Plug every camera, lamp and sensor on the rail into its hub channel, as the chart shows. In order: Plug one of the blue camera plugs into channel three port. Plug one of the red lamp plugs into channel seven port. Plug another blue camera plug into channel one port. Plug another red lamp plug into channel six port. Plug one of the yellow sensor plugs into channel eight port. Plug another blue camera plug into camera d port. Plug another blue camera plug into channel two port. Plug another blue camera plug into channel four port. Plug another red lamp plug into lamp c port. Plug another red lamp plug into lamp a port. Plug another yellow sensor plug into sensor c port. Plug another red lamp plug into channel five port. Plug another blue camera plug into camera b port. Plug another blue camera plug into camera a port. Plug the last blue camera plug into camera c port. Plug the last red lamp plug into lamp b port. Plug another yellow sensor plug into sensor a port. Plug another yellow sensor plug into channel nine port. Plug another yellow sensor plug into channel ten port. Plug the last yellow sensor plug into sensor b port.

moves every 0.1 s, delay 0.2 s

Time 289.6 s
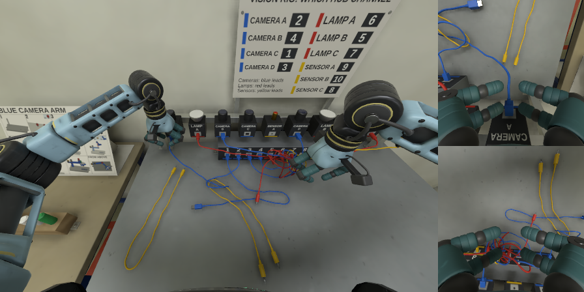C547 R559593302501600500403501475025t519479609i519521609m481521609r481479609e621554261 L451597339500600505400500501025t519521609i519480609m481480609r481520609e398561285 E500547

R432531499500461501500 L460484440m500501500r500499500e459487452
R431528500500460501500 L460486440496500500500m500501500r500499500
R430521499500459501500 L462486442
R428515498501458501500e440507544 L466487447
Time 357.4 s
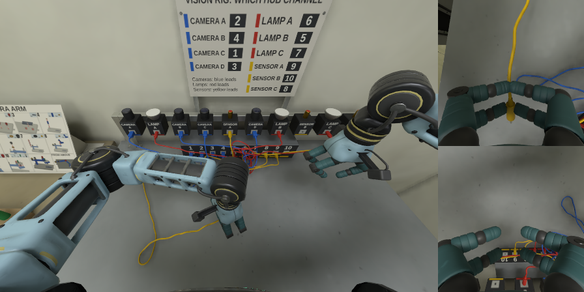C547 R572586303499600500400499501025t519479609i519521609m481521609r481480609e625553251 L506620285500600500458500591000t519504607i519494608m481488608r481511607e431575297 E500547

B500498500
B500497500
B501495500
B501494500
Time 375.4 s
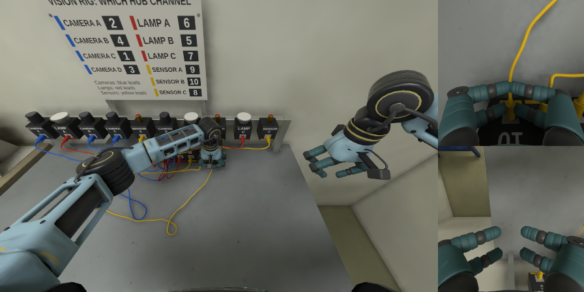C547 R572586303499600500400499501025t519479609i519521609m481521609r481480609e625553252 L493638346500600504400500504000t519504606i519494608m481488608r481511607e432578298 E500547

L498498498t500496496i500509491m500512490r500489492
L499490491t500508501i500497498m500501497r500500499
L499480481t500513502i500487501m500493501r500509502
L499474460498499500500t500513503i500486501m500492501r500510502
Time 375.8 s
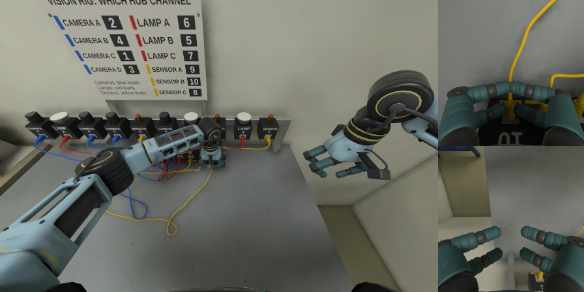C547 R572587303499600500400499501025t519479609i519521609m481521609r481480609e625553251 L493637345500600504400500504000t519506606i519493608m481487608r481511607e431578296 E500547

L496475441497498500500t500512502i500488502
L486479433496496500500t500506501i500494501
L473484434496494500500i500498500
L458488440497493501500
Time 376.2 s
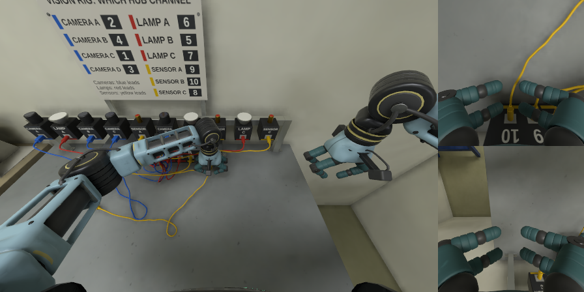C547 R572586302499600500400499501025t519479609i519521609m481521609r481480609e625553251 L491628328501600502400501501025t519520609i519480609m481480609r481520609e421578294 E500547

L446490446498492501500
L441491449498491501500e445511458
L438492452498490501500e450523446
L434494459498488501500e453521438
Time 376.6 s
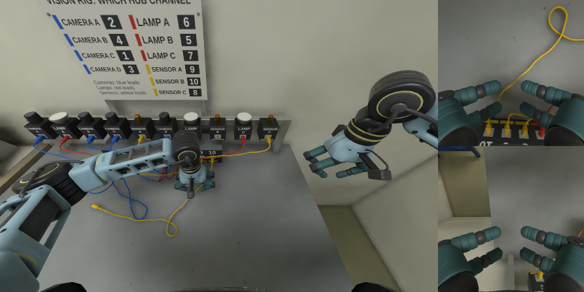C547 R572586303499600500400499501025t519479609i519521609m481521609r481480609e625553251 L475624308501600501400501492025t519521609i519479609m481479609r481521609e402579284 E500547

L430496467498484501500e451503433
L426499477498480502500e450478433
L424501486499477502500
L423503492499476502500
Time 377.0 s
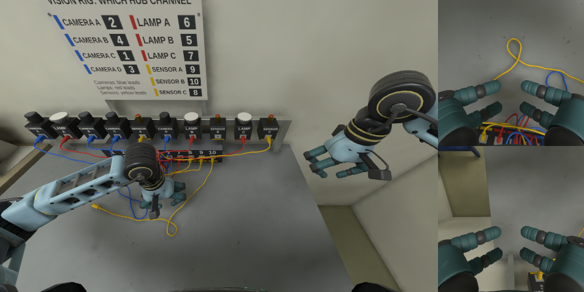C547 R573586303499600500400499501025t519479609i519521609m481521609r481480609e625553251 L451623296502600500404502474025t519521609i519479609m481479609r481521609e384581260 E500547

L423503495499475501500
L424505499500475501500
L425507502500476501500
L429509506500478501500
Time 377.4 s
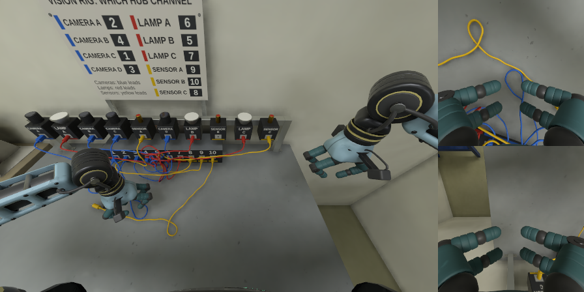C547 R573587303499600500400499501025t519479609i519521609m481521609r481480609e625553251 L424625295501600500416501446025t519521609i519479609m481479609r481521609e373555240 E500547

L436509507500481501500
L452508506500486501500
L468505503501491501500
L484503501501495501500
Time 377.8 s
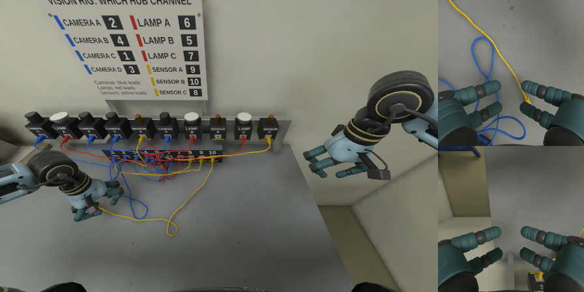C547 R573587303499600500400499501025t519479609i519521609m481521609r481480609e625553251 L401628297501600499432500427025t519521609i519479609m481479609r481521609e374543233 E500547

L493501500
hold
hold
hold
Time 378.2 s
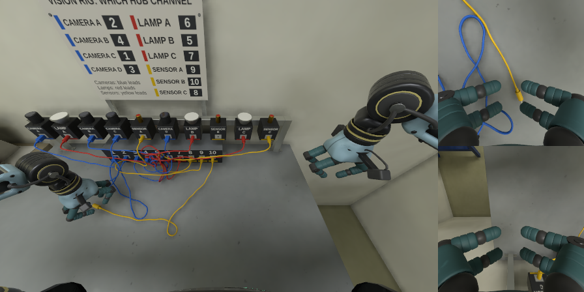C547 R573587303499600500400499501025t519479609i519521609m481521609r481480609e625553251 L397629298500600500435500424025t519521609i519479609m481479609r481521609e374542232 E500547

hold
hold
L501499499
L502499499
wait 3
L494509500500495500500
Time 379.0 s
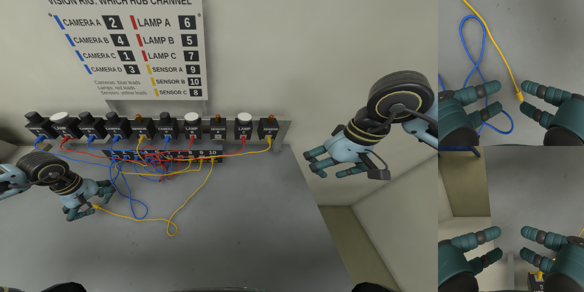C547 R573587303499600500400499501025t519479609i519521609m481521609r481480609e625553251 L397629298500600500435500424025t519521609i519479609m481479609r481521609e374542232 E500547

L489519501500491500500
L483528503500486500500
L481532503500485500500
L484534502500487500500
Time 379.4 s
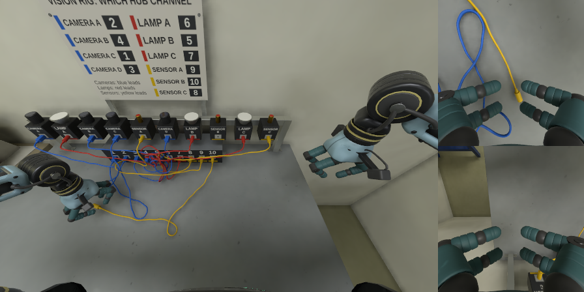C547 R573587303499600500400499501025t519479609i519521609m481521609r481480609e625553252 L394633299500600500440500420025t519521609i519479609m481479609r481521609e373545234 E500547

L489532501500491500500e498524505
L495524500e498521503
L499515500e499515502
Re501500501 L500507499e500508501
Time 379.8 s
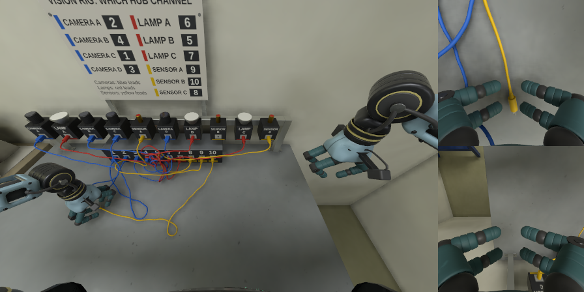C547 R573586303499600500400499501025t519479609i519521609m481521609r481480609e625553251 L389644300501600499453500412025t519521609i519479609m481479609r481521609e373552236 E500547

Le500504501
hold
hold
Lr500500501
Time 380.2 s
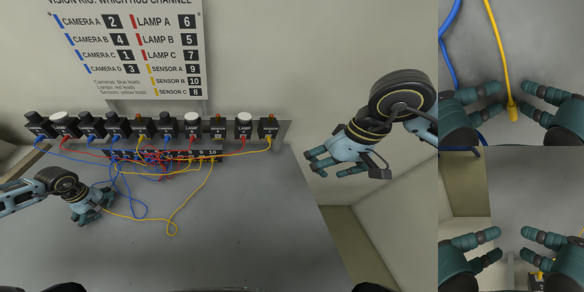C547 R572586303499600500400499501025t519479609i519521609m481521609r481480609e625553252 L389647300500600500453500412025t519521609i519479609m481480608r481521609e372553236 E500547

Li500500501
hold
Lt500495500i500505501m500504501r500495501
L500503499
Lt500495500i500505500m500504500
Lt500495500i500505500m500504500r500495500
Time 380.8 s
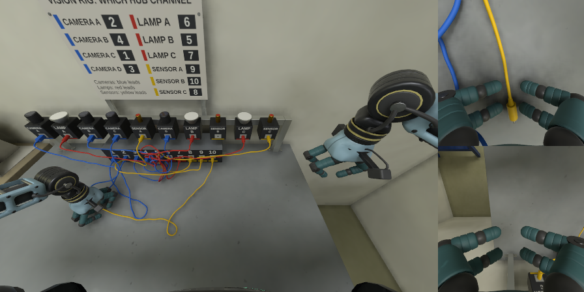C547 R572586303499600500400499501025t519479609i519521609m481521609r481480609e625553252 L389647300500600500453500412018t519517609i519483609m481482609r481517609e372553236 E500547

Lt500495501i500505501m500504501r500496501
Lt500496501m500504501r500496501
Lt500496501i500504501m500499501r500501501
Lt500495500i500505500
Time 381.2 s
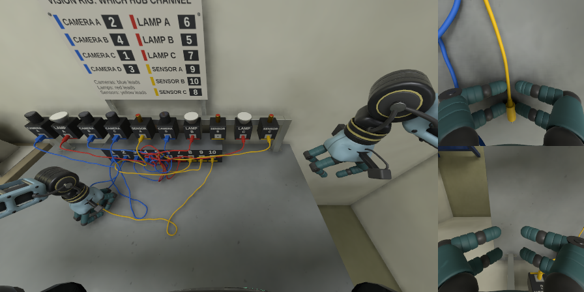C547 R572586303499600500400499501025t519479609i519521609m481521609r481480609e625553252 L389647300500600500453500412007t519511609i519488609m481486609r481513609e372554236 E500547

Lt500495500i500505500
Lt500495500i500505500
Lt500499500i500501500m500500501
Lt500495497i500507495m500508496r500492496
